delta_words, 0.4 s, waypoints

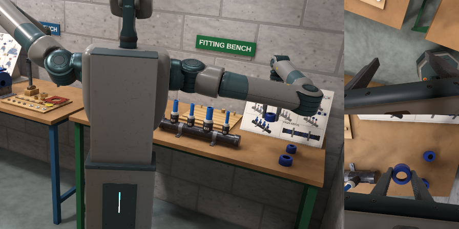R 511 553 1539, 1 100 1, 86 -1 -51, 50. L -620 538 1746, 0 100 0, 100 0 6, 128. Base. Camera 717, 3 35 94, 100 -8 0

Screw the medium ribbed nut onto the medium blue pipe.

R left 137 up 31 away 36 ccw 31 close 10 L right 0 B500500500
